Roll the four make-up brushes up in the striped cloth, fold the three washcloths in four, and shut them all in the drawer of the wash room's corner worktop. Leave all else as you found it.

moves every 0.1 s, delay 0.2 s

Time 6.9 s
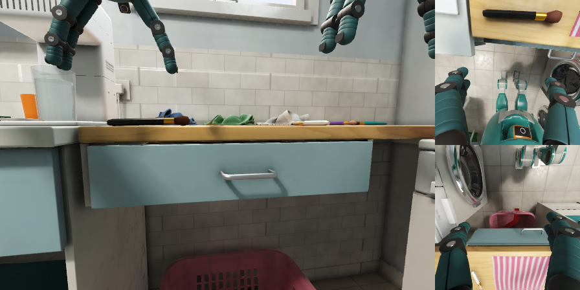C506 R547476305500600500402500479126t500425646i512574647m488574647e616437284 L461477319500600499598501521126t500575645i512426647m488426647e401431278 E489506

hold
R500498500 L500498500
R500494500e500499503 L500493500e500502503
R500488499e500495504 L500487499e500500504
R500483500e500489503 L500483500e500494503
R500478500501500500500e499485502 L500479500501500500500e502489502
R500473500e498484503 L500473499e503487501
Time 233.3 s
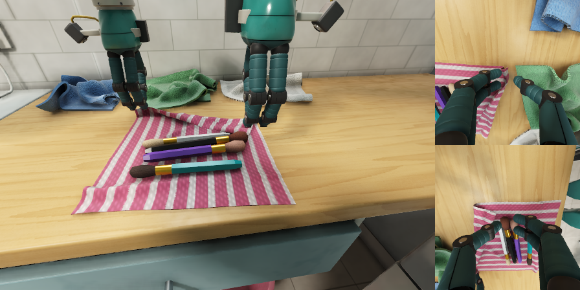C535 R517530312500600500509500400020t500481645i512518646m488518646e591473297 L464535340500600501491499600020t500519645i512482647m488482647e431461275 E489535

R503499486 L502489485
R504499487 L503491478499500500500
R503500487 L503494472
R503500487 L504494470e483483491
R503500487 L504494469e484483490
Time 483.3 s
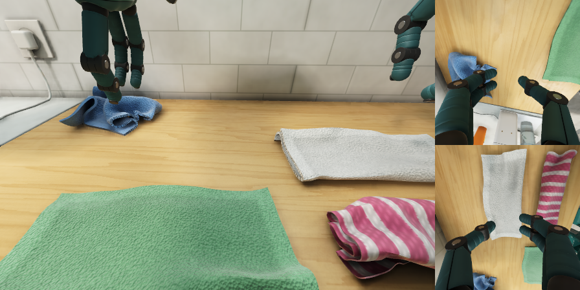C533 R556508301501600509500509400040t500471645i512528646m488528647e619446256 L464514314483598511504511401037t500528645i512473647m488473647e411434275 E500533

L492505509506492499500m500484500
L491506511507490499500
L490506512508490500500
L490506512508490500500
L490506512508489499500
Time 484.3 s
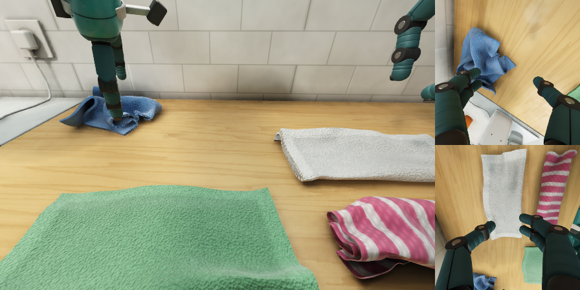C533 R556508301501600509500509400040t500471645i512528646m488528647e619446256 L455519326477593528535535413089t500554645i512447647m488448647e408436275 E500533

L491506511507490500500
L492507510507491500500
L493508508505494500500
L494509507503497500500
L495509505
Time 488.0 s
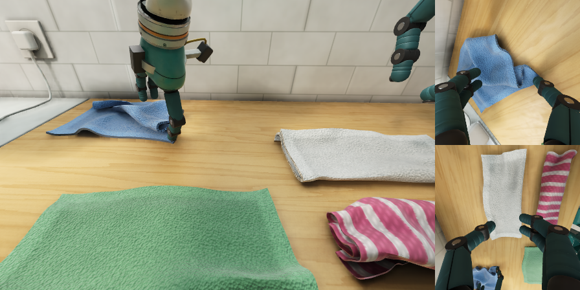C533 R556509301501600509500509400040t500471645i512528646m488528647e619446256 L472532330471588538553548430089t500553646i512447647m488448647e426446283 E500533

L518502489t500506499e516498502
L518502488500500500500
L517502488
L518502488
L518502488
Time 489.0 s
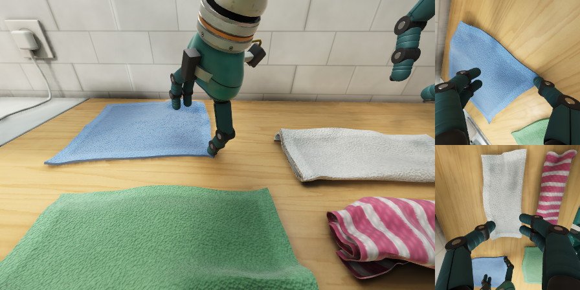C533 R556509301501600509500509400040t500471645i512528646m488528647e619446256 L490531319471588538553548430090t500554645i512447647m488448647e441446285 E500533

L518502488t500506500
L517502488
L514502489
L512502491t500506499
L508502494
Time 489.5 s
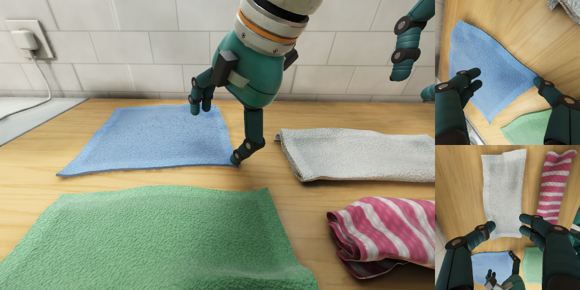C533 R556509301501600509500509400040t500471645i512528646m488528647e619446256 L499531313471588538553548430090t500554646i512447647m488448647e449447284 E500533

L505502497
hold
hold
hold
Le506494498
L501502499t500505500e513482494
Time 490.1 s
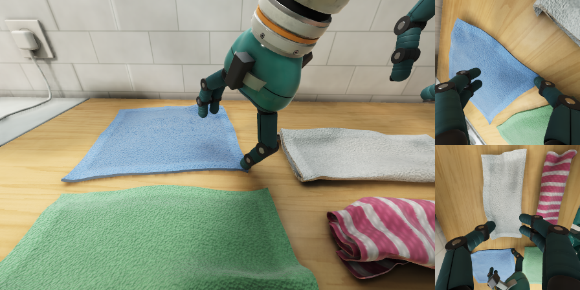C533 R556509301501600509500509400040t500471645i512528646m488528647e619446256 L502531311471588538553548430091t500555645i512447647m488448647e452447284 E500533

Le518476491
Lt500504500e520475489
Le521476488
Lt500504499e521479488
hold
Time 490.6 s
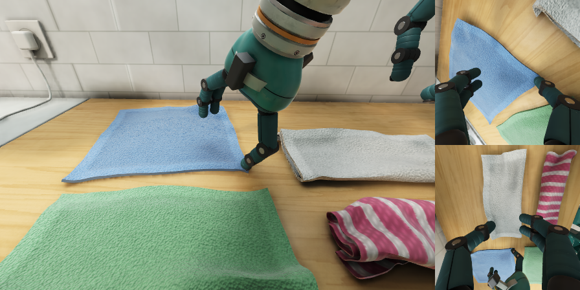C533 R556509301501600509500509400040t500471645i512528646m488528647e619446256 L502531311471588538553548430090t500555646i512447647m488448647e458438280 E500533

hold
hold
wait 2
R499501501 L500501499t500503500
R498501502499499501500 L500500499
R496502504 L499496500e501494497
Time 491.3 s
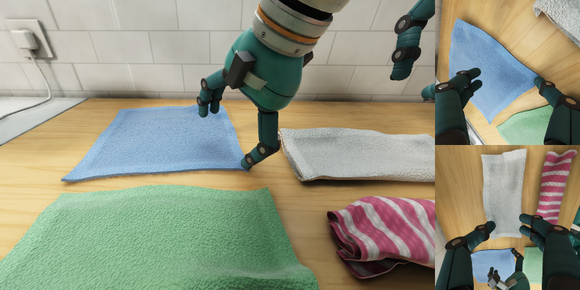C533 R556508301501600509500509400040t500471645i512528646m488528647e619446256 L502531311471588538553548430091t500555645i512447647m488448647e463432277 E500533

R492503506 L497491500
R488505509499499499500 L495489501499501500500t500501500
R486506510 L493490502t500498500
R490504507 L494493502t500497500
Re497497502
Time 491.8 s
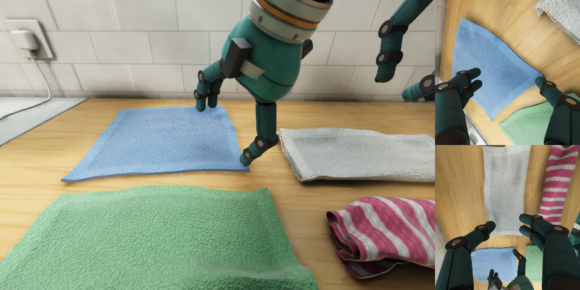C533 R552510304500600507502507400040t500471645i512528646m488528647e616448260 L501528311472588538552547429093t500557645i512447647m488448647e461429277 E500533

R500500500 L501500499
hold
hold
hold
hold
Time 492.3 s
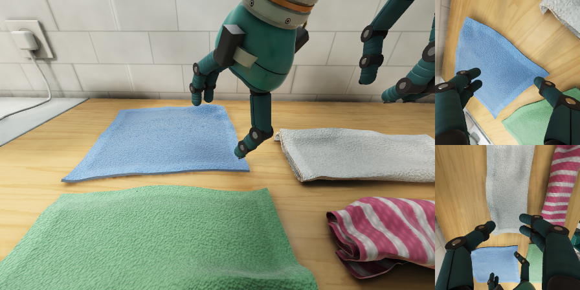C533 R550511305500600507502507400040t500471645i512528646m488528647e613448262 L500526311472588538552547429091t500555645i512447647m488448647e459427276 E500533

L500501500
hold
hold
hold
R491504507499499500500 L491499503497503499500t500492500i500508500m500508500
R482507514498498500500 L482498506495505499500t500488500i500512500m500511500
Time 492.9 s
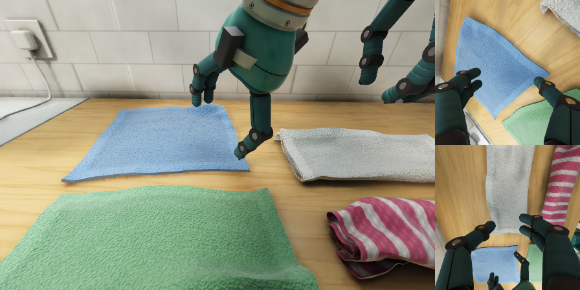C533 R550511305500600507502507400040t500471645i512528646m488528647e614448262 L500527311472588538552547429090t500555645i512447647m488448647e460428276 E500533

R477509517498498500500 L477499509495506498500i500512500m500511500
R476509517499498500500 L476500509494506498500t500493500i500512500m500512500
R476509516499498500500 L476501508494506498500t500495500i500512500m500512500
R476508515499498500500 L477501508494507498500t500495500i500512500m500512500
R475508514499499500500 L476501509494507499500t500491500i500505500m500505500
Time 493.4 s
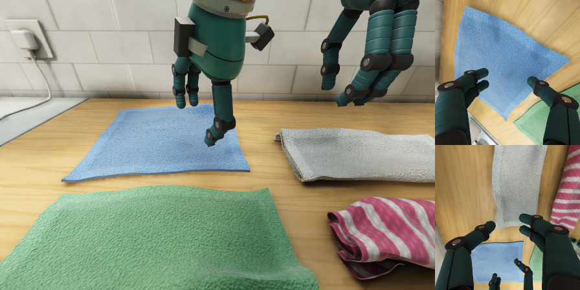C533 R539515313500600504505504400040t500471645i512528646m488528647e605451270 L490526314478592532546539420064t500543645i512462647m488462647e448427278 E500533

R475508514499499500500 L476501509494507499500t500489500i500505500m500505500
R475509513499498500500 L476501509494506498500t500497500i500503499m500504499
R474509511499498501500 L476501509494506498500t500498500i500502500m500503500
R474508511499499501500e473504511 L476500509494507498500t500498500i500502500m500502500
R474508511499499500500 L476500509494507499500t500492499i500505499m500505499
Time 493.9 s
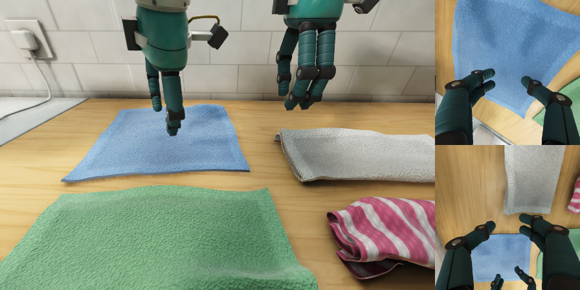C533 R526519320500600502509502400040t500471645i512528646m488528647e591455279 L477527319485596523537527411044t500533645i512471646m488472646e431429279 E500533

R474508511499499500500 L477501509494506499500t500499500i500501500m500501500e481505497
R475509511499499500500 L477502509494506498500t500499500i500499500m500499500e482506497
R475508511 L476501509494507498500
R475508511499499500500 L476501509494507499500m500498500
R477507510 L476501509494506499500
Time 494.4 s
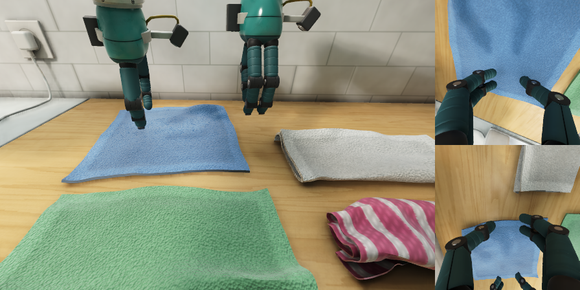C533 R511524326500600499511499401040t500471645i512528646m488528647e575459284 L464527324490599513526516405039t500530645i512473646m488474646e419432277 E500533

R481506508500499500500 L478501508494506498500
R486505506500499500500 L481501507495506498500
R490504505 L484501506496505499500
R494502503 L490500504497503500500
R496501501 L495500503
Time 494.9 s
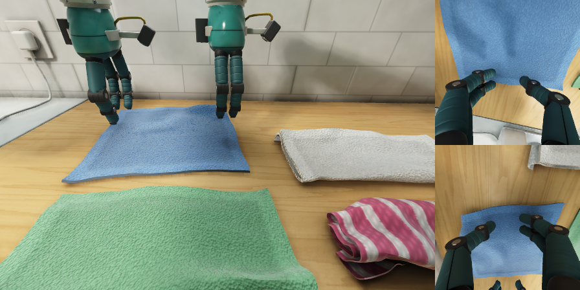C533 R501527331501600498512498401040t500471645i512528646m488528647e560462286 L452528328495600503515504401040t500529645i512472646m488472646e410437276 E500533

L498500501
L499500500500500500500
hold
hold
R500501500 L500501500
R500502500 L500502499
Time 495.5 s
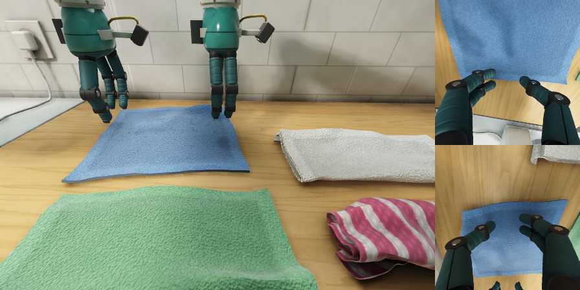C533 R499528331500600498512498401040t500471645i512528646m488528647e557463286 L449528329495600502513502401040t500529645i512472646m488472646e409439276 E500533

R500505499 L500505499
R500508499 L500508499
R500511498 L500511499
R500513498 L500513498
R500512498 L500512498
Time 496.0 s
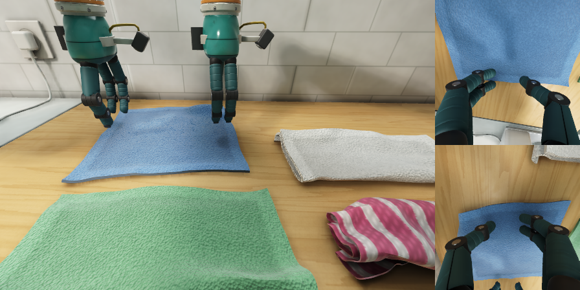C533 R499530331500600498512498401040t500471645i512528646m488528647e558464286 L449531328495600502513502401040t500529645i512472646m488472646e409440276 E500533

R500510498 L500510499
R500509499 L500509499
R500508500 L500507500
R500505500 L500505500
R500503500 L499504500
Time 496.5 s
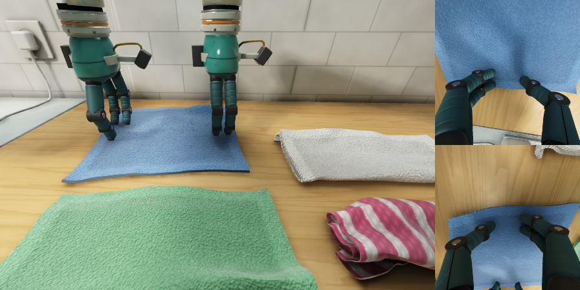C533 R499536330500600498512498401040t500471645i512528646m488528647e558467286 L449537327495600502513502401040t500529645i512472646m488472646e409443277 E500533

R500503500
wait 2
Rt500504500i500496500m500496500 Lt500497500i500503500m500504500
Rm500495500 L500502500t500496500i500504500m500505500
Rt500504500i500495500m500495500
Rt500504500i500496500m500495500 Lt500496500i500504500m500505500
